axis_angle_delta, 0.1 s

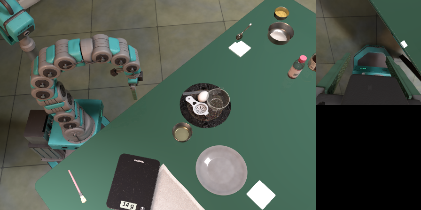R 384 94 719, 0 0 -100, 0 -100 0, 80. Camera 570 -624 1945, -6 46 -89, 100 5 -4

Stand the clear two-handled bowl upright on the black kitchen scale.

position: 0.0 0.0 0.0
